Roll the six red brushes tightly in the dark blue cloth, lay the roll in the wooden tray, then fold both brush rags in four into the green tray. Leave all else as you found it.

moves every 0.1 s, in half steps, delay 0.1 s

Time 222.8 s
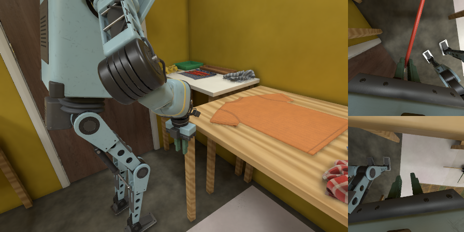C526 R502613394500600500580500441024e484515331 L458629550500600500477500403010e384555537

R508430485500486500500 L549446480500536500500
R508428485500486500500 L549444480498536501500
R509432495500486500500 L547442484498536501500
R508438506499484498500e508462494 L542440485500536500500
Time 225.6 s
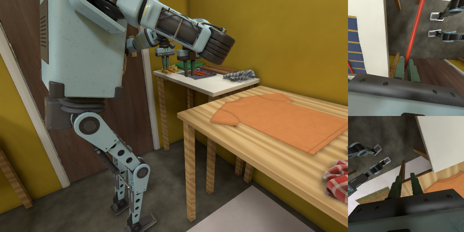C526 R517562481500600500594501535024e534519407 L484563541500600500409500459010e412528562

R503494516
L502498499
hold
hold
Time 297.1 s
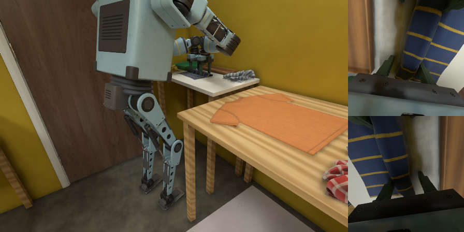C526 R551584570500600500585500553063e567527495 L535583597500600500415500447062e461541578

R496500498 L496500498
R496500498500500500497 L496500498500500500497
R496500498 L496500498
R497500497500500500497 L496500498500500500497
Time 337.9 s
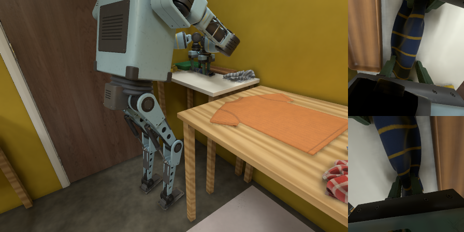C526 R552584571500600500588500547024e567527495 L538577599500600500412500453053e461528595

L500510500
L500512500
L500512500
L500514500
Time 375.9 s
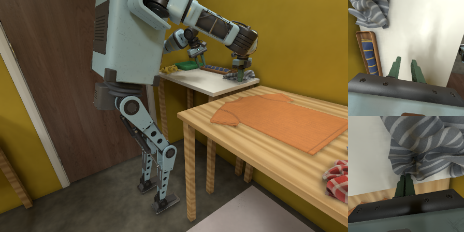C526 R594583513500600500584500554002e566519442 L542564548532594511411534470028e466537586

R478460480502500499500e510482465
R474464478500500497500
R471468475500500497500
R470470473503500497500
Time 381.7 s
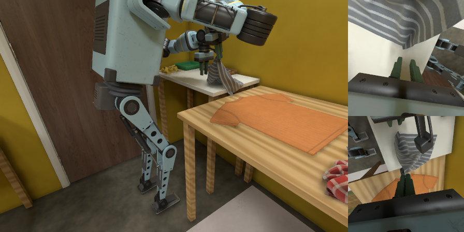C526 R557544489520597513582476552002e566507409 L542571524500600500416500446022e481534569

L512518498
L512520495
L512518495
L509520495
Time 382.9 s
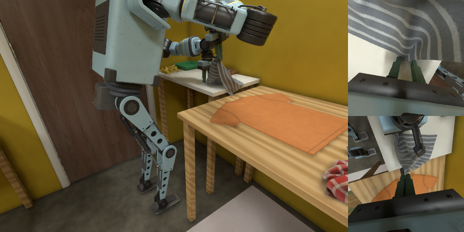C526 R557544489520597513582476552002e566507410 L546582522500600500416500446028e482534566

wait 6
L500500500500500500496
hold
hold
hold
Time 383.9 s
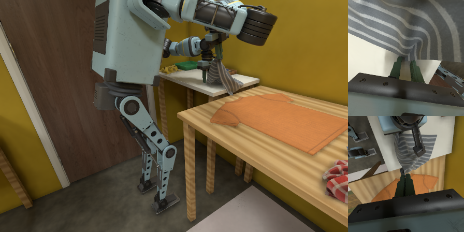C526 R557544489520597513582476552002e566507409 L546583522500600500416500446024e482534566

L500500500500500500496
hold
L500500500500500500497
hold
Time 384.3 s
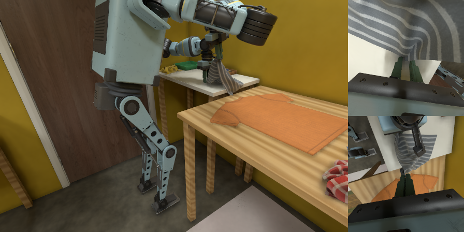C526 R557544489520597513582476552002e566507409 L546583522500600500416500446017e482534566

L500500500500500500496
hold
L500500500500500500496
hold
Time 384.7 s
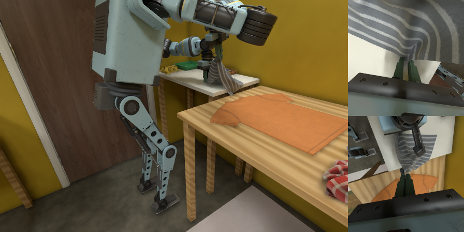C526 R557544489520597513582476552002e566507409 L546583522500600500416500446007e482534566

L500500500500500500497
hold
L500500500500500500497
hold
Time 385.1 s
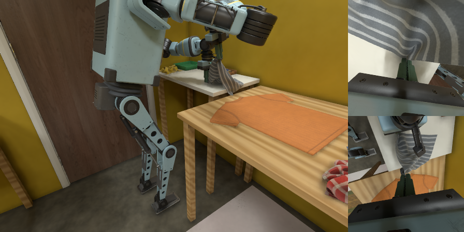C526 R557544489520597513582476552002e566507409 L546582522500600500416500446002e482534566

hold
L500500500500500500504
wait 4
R501498504 L500486506502500499500
R501494507502500499500 L496470511503500495500
R503490510 L493452516505500491500
R504488515500500497500 L491442521507500489500
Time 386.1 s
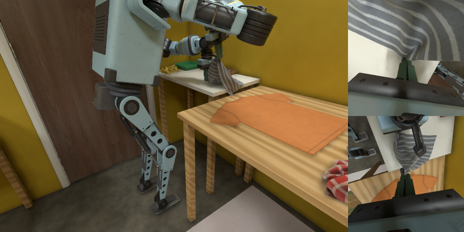C526 R557543490520597513582476552002e567507411 L545578524503600502416503446002e482533569

R507486520502500496500 L493436526508500491500e502476537
R509484524 L494438531508500491500e509460548
R511482525502500496500e511490525 L497440537506500492500e509446558
R512480527502500496500e515478524 L495444541506500492500e507440562
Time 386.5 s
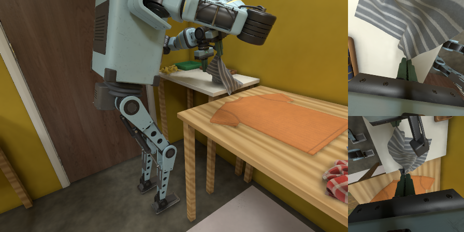C526 R559540494522596514581474552002e569506416 L544564530511599507417513447002e483525579

R513478528502500496500e515472524 L496444542505500491500e506434560
R514478530503500497500e513480525 L496444542505500491500e502434556
R513478531505500496500 L498444541505500493500e499438548
R513480531503500495500 L497446539505500493500e495440544
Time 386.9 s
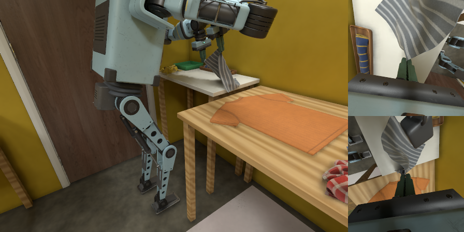C526 R562536500525596516581471551002e571502420 L543553538518598511418521447002e484514589

R513478531e510480528 L496442542506500492500e491448539
R513480531502500496500e511470525 L496446542506500492500e487448537
R515478534e509476526 L500448544505500491500e485442538
R518478540505498496500e507486533 L504450549504500492500
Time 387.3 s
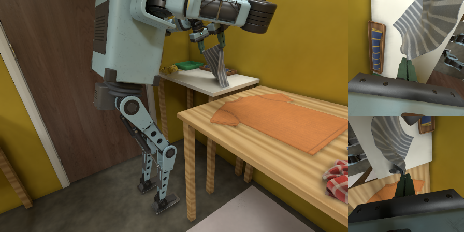C526 R565530507528594517580467551002e574497428 L543539548524596516419529448002e481499600

R521482547505500496500e507492539 L509458555503500495500
R524480553503500495500 L515462558506500495500
R525480555503500495500 L518462558505500493500
R525482555 L518466558503500495500
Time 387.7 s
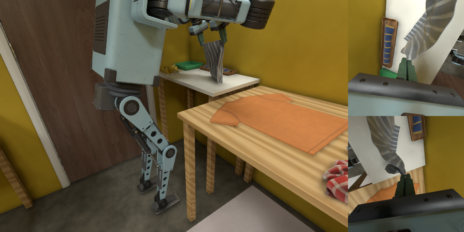C526 R569527517530593520579464550002e575496435 L545531559528594518421534449002e478494604

R525482555502500496500 L518468558503500495500
R526480556503500495500 L520466559505500493500
R523482556503500495500 L519466560505500493500
R524482553505500496500 L516468557503500495500
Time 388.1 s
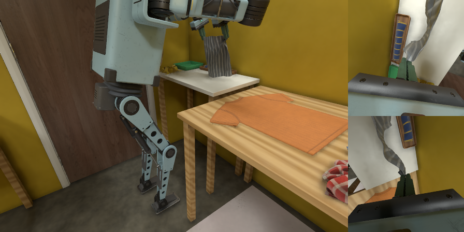C526 R576522530534592521577460549002e574493449 L549523573533592521422539451002e472489610

R519486544503500497500 L514474545503500495500
R513490531503500497500 L510482531
R507496515 L506490516
hold
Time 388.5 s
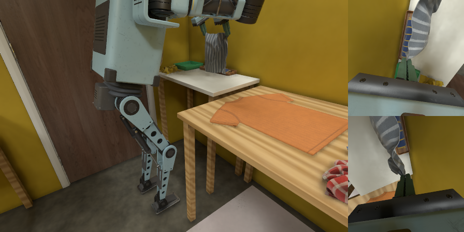C526 R579520539535591523577458549002e574491454 L552518582535591523423542451002e470487611

hold
hold
hold
hold
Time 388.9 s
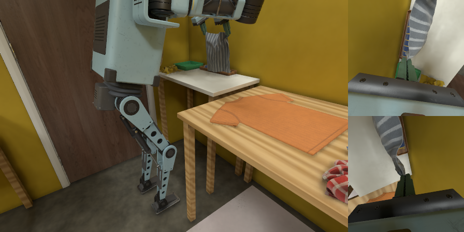C526 R580520539536591523576458548002e574491454 L552517582535591523423542451002e470487611

L500500500
hold
hold
hold
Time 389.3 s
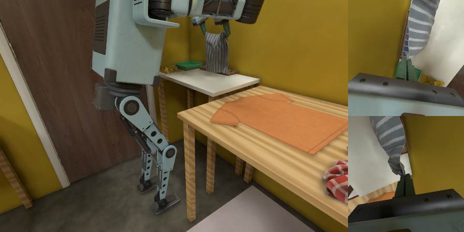C526 R580520539536591523577458548002e574491454 L552517582535591523423542451002e470487611

hold
hold
hold
hold
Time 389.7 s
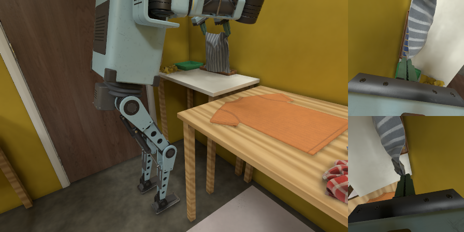C526 R580520539536591523577458548002e574491454 L552517582535591523423542451002e470487611

hold
hold
hold
hold
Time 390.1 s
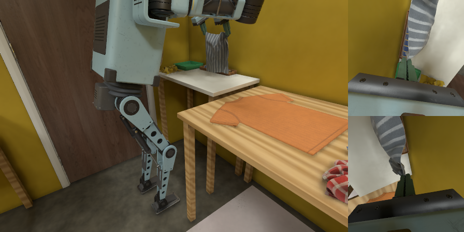C526 R580520539536591523577458548002e574491454 L552517582535591523423542451002e470487611

hold
hold
hold
hold
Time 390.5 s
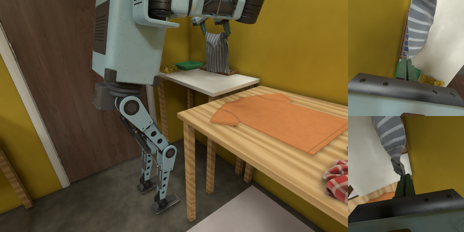C526 R580520539536591523577458548002e574491454 L552517582535591523423542451002e470487611

hold
hold
hold
hold
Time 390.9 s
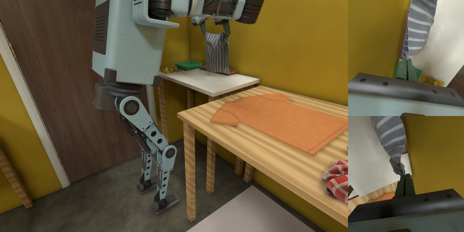C526 R580520539536591523577458548002e574491454 L552517582535591523423542451002e470487611

hold
hold
hold
hold
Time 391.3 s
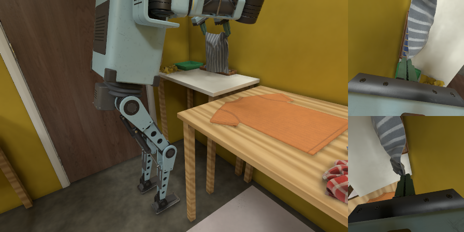C526 R580520539536591523577458548002e574491454 L552517582535591523423542451002e470487611

hold
hold
hold
hold
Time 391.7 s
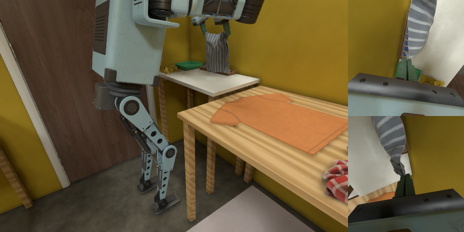C526 R580520539536591523577458548002e574491454 L552517582535591523423542451002e470487611

hold
hold
R508500491 L505502493
R517504480 L513504487
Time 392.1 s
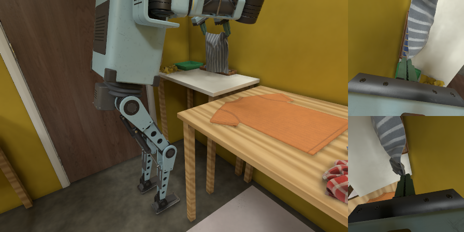C526 R580520539536591523577458548002e574491454 L552517582535591523423542451002e470487611

R527506470 L520506478
R533510462 L527510473e525496479
R531514459 L524514469
R523522459 L517520470
